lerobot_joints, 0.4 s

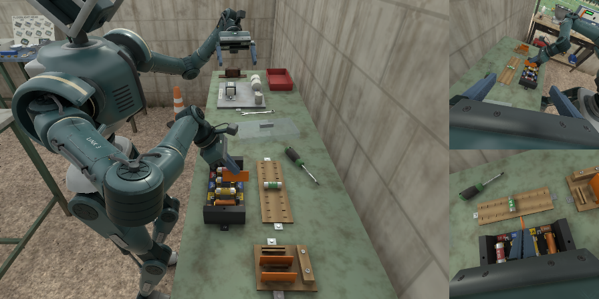R joints 87 45 -100 130 -134 81 91, 443 -141 118, 56 0 -83, -1 -100 0, 2. L joints 50 45 -11 102 -71 93 -32, 453 193 330, 12 -86 -50, -99 -15 3, 110. Torso joints 452. Camera 437 -706 623, -3 80 -61, 100 3 -2
{"right_j1.pos": 87.2, "right_j2.pos": 45.0, "right_j3.pos": -99.6, "right_j4.pos": 129.8, "right_j5.pos": -133.6, "right_j6.pos": 81.4, "right_j7.pos": 90.9, "right_grip.pos": 1, "left_j1.pos": 49.7, "left_j2.pos": 44.7, "left_j3.pos": -11.5, "left_j4.pos": 102.2, "left_j5.pos": -70.7, "left_j6.pos": 93.0, "left_j7.pos": -32.4, "left_grip.pos": 100, "t1.pos": 452.1}

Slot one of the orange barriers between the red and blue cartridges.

{"right_j1.pos": 84.6, "right_j2.pos": 31.6, "right_j3.pos": -101.2, "right_j4.pos": 129.4, "right_j5.pos": -136.4, "right_j6.pos": 89.2, "right_j7.pos": 101.8, "right_grip.pos": 0, "left_j1.pos": 49.7, "left_j2.pos": 44.7, "left_j3.pos": -11.5, "left_j4.pos": 102.3, "left_j5.pos": -70.7, "left_j6.pos": 93.0, "left_j7.pos": -32.3, "left_grip.pos": 100, "t1.pos": 452.2}
